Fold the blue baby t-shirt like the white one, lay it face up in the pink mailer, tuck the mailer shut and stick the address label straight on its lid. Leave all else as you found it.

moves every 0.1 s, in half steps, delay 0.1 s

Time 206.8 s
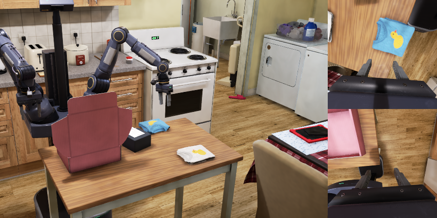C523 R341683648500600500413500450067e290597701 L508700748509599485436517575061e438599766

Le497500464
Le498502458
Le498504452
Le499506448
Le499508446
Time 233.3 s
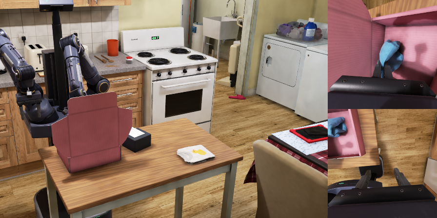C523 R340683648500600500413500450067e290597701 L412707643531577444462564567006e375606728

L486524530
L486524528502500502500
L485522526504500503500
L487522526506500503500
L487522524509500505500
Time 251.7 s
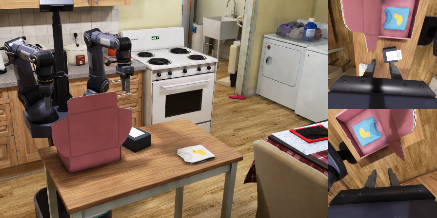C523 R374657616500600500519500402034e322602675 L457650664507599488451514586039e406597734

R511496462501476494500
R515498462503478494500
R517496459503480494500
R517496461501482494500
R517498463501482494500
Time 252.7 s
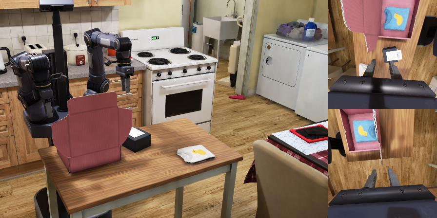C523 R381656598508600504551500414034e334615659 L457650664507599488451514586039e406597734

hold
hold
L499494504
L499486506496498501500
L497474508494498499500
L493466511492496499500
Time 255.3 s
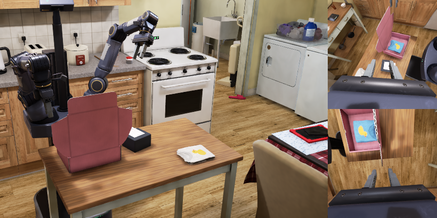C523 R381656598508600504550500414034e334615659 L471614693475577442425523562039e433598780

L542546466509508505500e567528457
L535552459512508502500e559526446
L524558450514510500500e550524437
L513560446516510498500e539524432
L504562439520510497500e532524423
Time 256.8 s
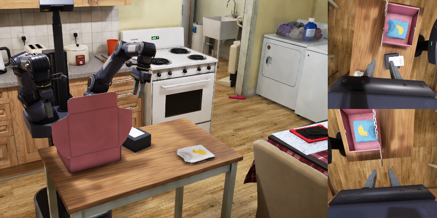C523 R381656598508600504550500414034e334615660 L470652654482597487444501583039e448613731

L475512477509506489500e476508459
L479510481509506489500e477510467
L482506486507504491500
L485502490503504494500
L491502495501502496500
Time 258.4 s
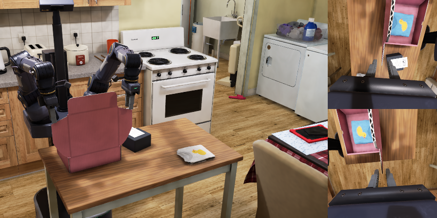C523 R385665600507600505550500414020e333614660 L462665646493600496449500586031e441613723

R503530504 L496532501500500500496
R501524504 L496526501
R499514504 L498512502498500500496
R498504502498500500497 L498504502
R498498502498500500497
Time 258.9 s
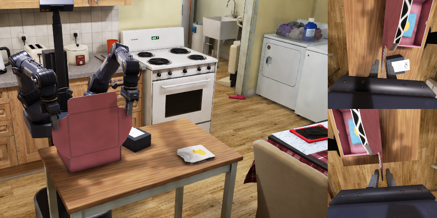C523 R385673601507600505550500414020e332614660 L461673646493600496449500586019e442613723

hold
hold
hold
hold
hold
R500498502500500500497 L498498502500500500497
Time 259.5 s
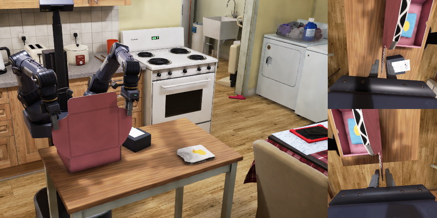C523 R385672601507600504550500414017e332613660 L461673646492600495449500586019e442613723

hold
R498500502500498500497
hold
R498498502500500500497 L498498502500500500497
hold
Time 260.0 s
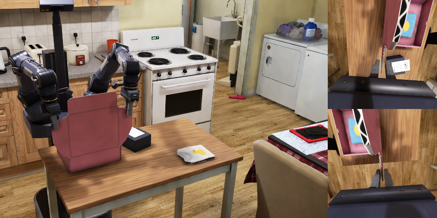C523 R385673601507600504551500414005e332614660 L461673646492600496449500586013e442613723

L500498502500500500497
hold
L498500502500500500497
hold
L498498502500500498504
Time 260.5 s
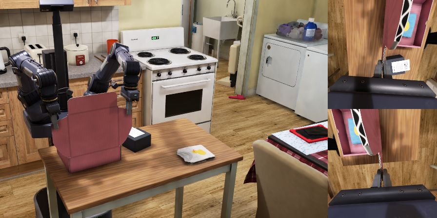C523 R385672601507600504551500414005e332614660 L461673646492600496449500586004e442614723

hold
hold
hold
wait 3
R497500504500506500500 L499498504500494500500
R497500506500510500500 L497498506500488502500
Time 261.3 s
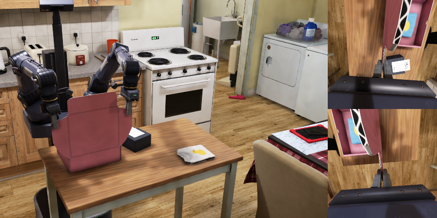C523 R385672601507600504551500414005e332614660 L461673646493600496449500586005e442613723

R495498509500516498500 L493498509500484502500
R495498511500518498500 L493500509500482500500
R493498511500520500500 L493498509498480500500
R495500511500520500500 L493498509498478500500
R496498513500522500500 L491498511500478500500
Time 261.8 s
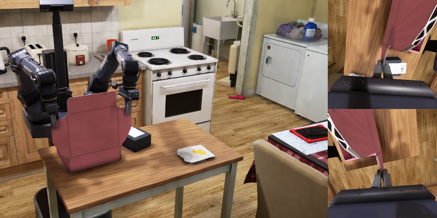C523 R384673603508600503537500407006e331611662 L460673647493600494436500577005e441611726

R496498515502524500500 L491498511500476500500
R496498515500526500500 L489498510500474500500
R496498515500528500500 L487498510500472500500
R498498516500528500500 L485498508500472500500
R500498518502528500500 L485498508500472500500
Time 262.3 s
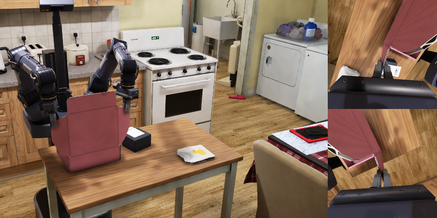C523 R383673605509600501515500401006e329608666 L458673650495600493421500561006e439608729

R500498518500528500500 L483498506500472502500
R502498518500528498500 L483498506500472502500
R504498518500528498500 L483498506500472500500
R504498518502526500500 L484498504500474500500
R506498515500524500500 L484498502500476500500
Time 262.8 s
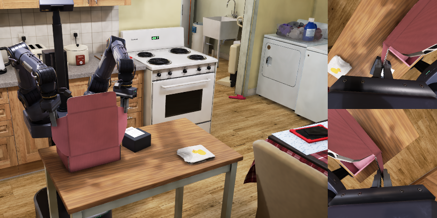C523 R383673609509600499490500401006e328606669 L455673651497600492408500539006e437606731

R506498513500522500500 L486498502498478500500
R504498514500520498500 L486498502498480500500
R504498514500518498500 L486498504500482500500
R504498512500516500500 L488498502500484500500
R503498510500514500500 L490498501500486500500
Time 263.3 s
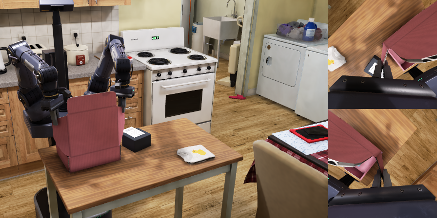C523 R384673611509600497472500404006e328604672 L453673652498600492402500521005e434604733

L492498501
hold
R503498504
R503498504500500500500
L496498501498500500500
hold
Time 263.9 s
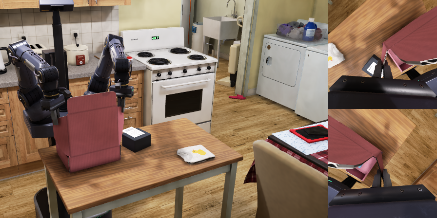C523 R384673612508600497467500406006e328604673 L452673652499600492401500517005e433604733

hold
R503498506500506498500 L494498499500494502500
R505498507500512498500 L490498499500490502500
R505498509500514500500 L488498500500486500500
R506498511500516500500 L486498500500484500500
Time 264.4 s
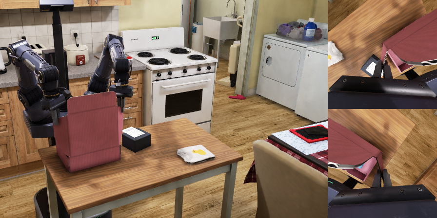C523 R384673612509600497463500407006e328603673 L452673652499600492401500512005e433604733

R508498513500520500500 L486498500500480500500
R508498513500522500500 L486498500500478502500
R508498513500522500500e513496510 L484498500500478502500
R508498513500524500500 L484498498500476500500
R510498515500526498500 L484498498498474500500
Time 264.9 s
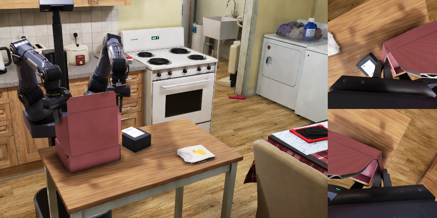C523 R385673615507600495447500415006e329602675 L449673652500600492400500495005e431603733

R510498515502528498500 L484498498498472500500
R510498513502528500500 L484498498500472500500
R510498513500528500500 L483498496500472500500
R512498513500528500500 L483498496500472500500
R512498513500528500500 L483498496500472500500
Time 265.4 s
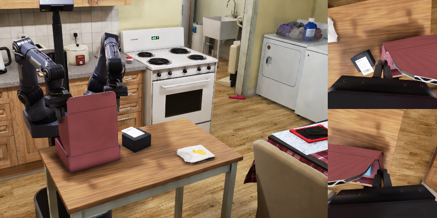C523 R388672617507600494428500431006e331601678 L446673651502600492404500470005e428602732

R511498511500528500500 L483498494500472500500
R511498511500528500500 L485498494500472500500
R511498511500526500500 L487498494500474500500
R511498509500526500500 L487498494498474502500
R511498509500524500500 L487498494498476500500
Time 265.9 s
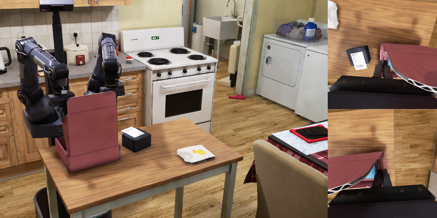C523 R390672619505600493413500451005e334601680 L443672650505600493415500448005e425602730

R511498509500522500500 L487498494500478500500
R509498507500520498500 L489498493500480500500e482504484
R509498505500518498500 L491498495500482500500e484504486
R509498505500516500500 L491498495500484500500
R509498505500514500500 L492498497500486500500
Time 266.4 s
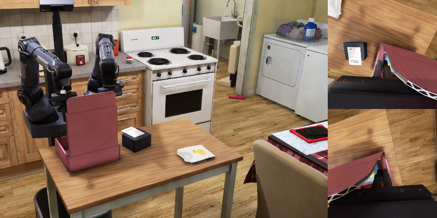C523 R393672620503600492405501468006e337601681 L441672648506600494427500432005e421602728

hold
hold
hold
R496500503500490500500 L500500502498510500500
R492500501500480500500 L503500506498520500500
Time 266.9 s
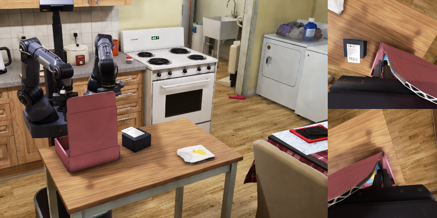C523 R394672620503600491403500475006e338601681 L440672648506600494431500427005e421602728

R490500499500476500500 L505500507500526500500
R490500499500476500500 L505500507500524500500
R494500501502484500500 L503500504500516500500
L500500502
hold
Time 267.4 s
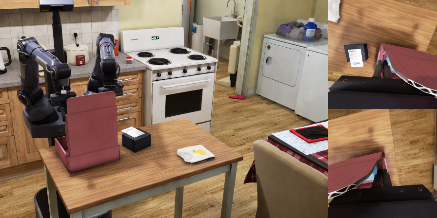C523 R392673620504600492409500459005e335601680 L441673649505600493420500440005e423602730

hold
R500500502498504498500 L496500501498496498500
R503500504496508499500 L494500499498492498500
R505500505496512499500 L492500497496488499500
R509500505496516499500 L491500495496486497500
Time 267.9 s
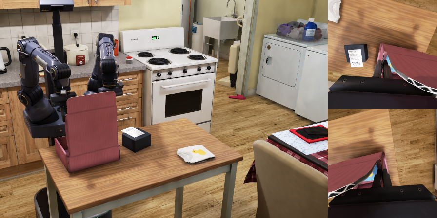C523 R392673620504600491408500461005e335601681 L441673649506600492422500438005e422602730

R509500505496518499500 L491498495496484497500
R511498505494518497500 L491498493496482497500
R511498505494518499500 L489498493496482497500
R511498505494518499500 L489498493497482496500
R513498504496518499500 L491498493497482496500
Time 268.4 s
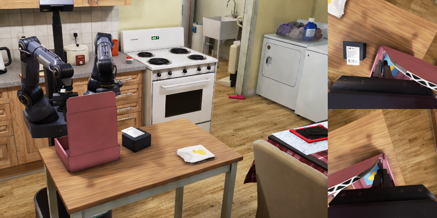C523 R394673621503599486403500475006e337600683 L440673647510599490432500427005e420601730

R513498504496516499500 L491498491496484497500
R511498505498514498500 L491498491496486499500
R509498505498512498500 L491498493498490498500
R507498505
L496498499500498500500
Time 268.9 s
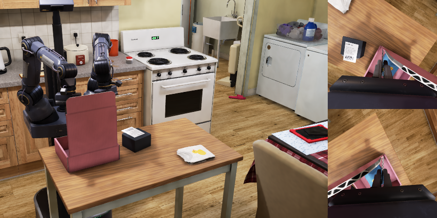C523 R396673621501599483401500489006e339601684 L438673646514598490442500418005e417601728

hold
hold
R501498504500494498500 L497498504498506502500
R497498504502488498500 L499498506500512502500
R492496503504482499500 L501496510500518502500
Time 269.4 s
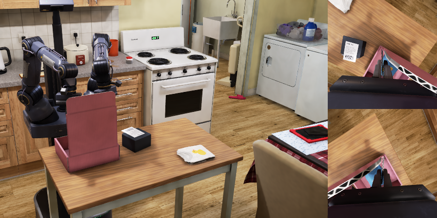C523 R396673621502598482401500489006e339600685 L438673646514599490443500418005e417601728

R488496502504480499503 L503496510501522504503
R488496502504478499500 L506496511503524504500
R488498502504476499508 L508498511503524504508
R488498500506474501500 L508498511503524504500
R488498498506476501505 L508498511504524503506
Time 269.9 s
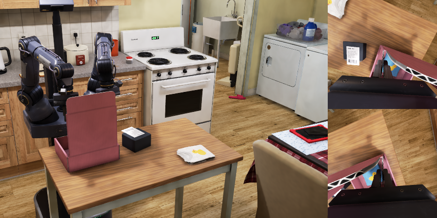C523 R394673621504599486404500472014e336600683 L440673648510599490429500430012e420601730

R490496497504478501500 L507496509504524503500
R490496497504478501504 L507496509504522503504
R492498499504482501500 L507498507502518502500
R494498499502486502500 L503498506502514502500
L503498504
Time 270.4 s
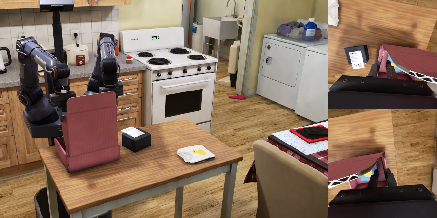C523 R391672620505600492411501454023e334601680 L442672650505600492416500445022e423601731

R498498500500496500500
hold
hold
hold
R499498504500504500497 L496498503500498500497
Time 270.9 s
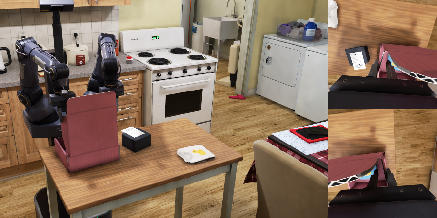C523 R391672619505600492413501450023e334601680 L442672650504600492415500448022e424602731

R499500504500508500500 L492500503500494500500
R499500506502510502500 L490500501500488500500
R499500506502512502497 L490500501502486502500
R501500506500514502500 L490500501502486502497
R501500506500512502497 L490500503502486502500
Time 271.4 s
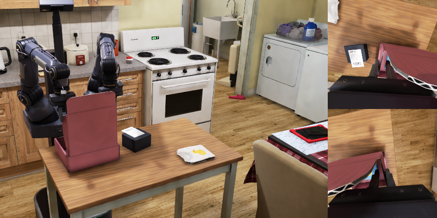C523 R391672620504600493410500457018e334601680 L441672650504600494419500441017e423602730

R499500506500510502500 L490500503500488500497
R499498504502508500497 L492500501500490500500
R499498504500506500500 L494498503500494500497
R498498502500502500497
R500500502500500500500 L498498502500500500497
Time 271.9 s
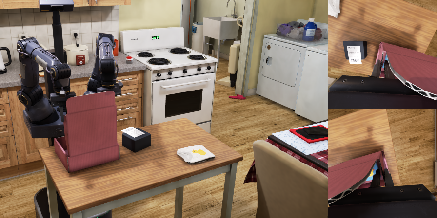C523 R391673621502600493407500464008e335601680 L439673650505600494425500434011e422602730

R500498502500500500497
hold
R497500504498500498505 L499500504
R495502511496500497500 L495502509496500499500
R492504515493500495500 L492504513493500495500
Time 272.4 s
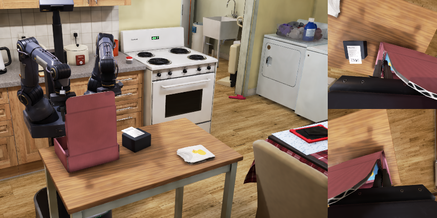C523 R391673621503600492407500464003e335601681 L439673650505600494425500434006e422602730

R490506517491500495500 L488506518491500493500
R488508520491500493500 L488506520489500493500
R489508522489500491500 L487508520487498494500
R487508524487500492500 L485508520487498492500
R487510524487500490500 L485510522485500492500
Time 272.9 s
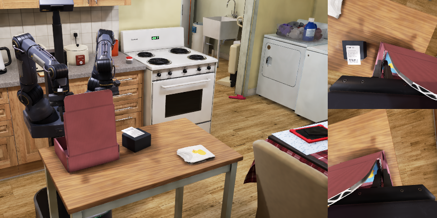C523 R388675625509598484407502464006e328597686 L437675655510598485425498434006e421598738

R487512524485500490500 L485512522485502490500
R487512522485500490500 L487514524485500490500
R487514522485500490500 L487514522485500490500
R487514522485500490500 L487514520485500492500
R488514520485500492500 L487514520485500492500
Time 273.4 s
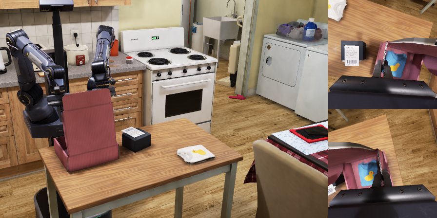C523 R385678631517594470407506463006e318595692 L433678660519594471424495435006e419595749

R488514518485500492500 L488512520485500490500
R488514518487500492500 L490512517487500490500
R490512515489500491500 L492512515489500493500
R492510513489500493500 L492512513489500493500
R493510511491500495500 L494510513491500495500
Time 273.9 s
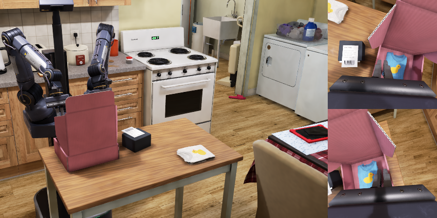C523 R383682635524588459408508462006e311594696 L431682664525588461424493436006e418593756

R493508511494500497500 L493508511493500495500
hold
R499500504498500498500
hold
hold
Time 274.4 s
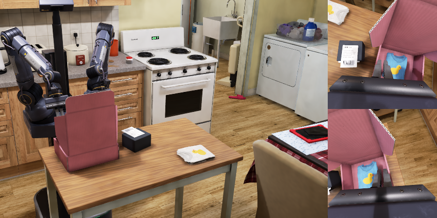C523 R382684636526586456408508462006e309593698 L430684665528586457424492436006e418593758

R492494499502496502503 L507496505502504502503
R483492496503490506505 L515494506504510501505
R479492493505488507500 L521492507506512501500
R477492493505486507505 L523492509508514501509
R477490491505484507500 L523490509510516501500
